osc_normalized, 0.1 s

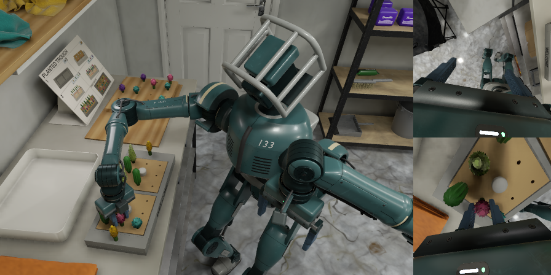R 496 -196 80, 0 0 -100, -100 -4 0, 31. L 319 260 352, 0 0 -100, 0 -100 0, 110. Base. Camera 727 416 960, -54 -53 -66, -71 70 2

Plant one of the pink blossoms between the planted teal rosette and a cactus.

[0.000, 0.000, 0.000, 0.000, 0.000, 0.000, 0.25, 0.000, 0.000, 0.000, 0.000, 0.000, 0.000, -1.00, 0.000, 0.000, 0.000]
